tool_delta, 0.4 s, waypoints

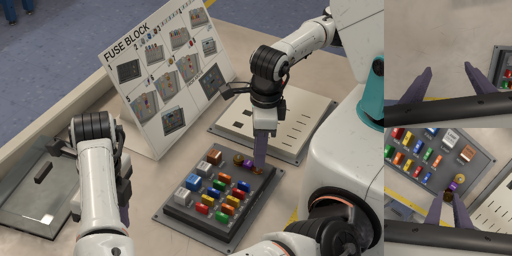R 152 889 909, 0 100 0, 6 0 100, 23. L -146 807 612, 0 100 0, 33 0 94, 80. Base. Camera 953, 0 66 75, 100 0 0

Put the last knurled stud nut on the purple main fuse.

R500500506500500419477 L499500500 B500500499
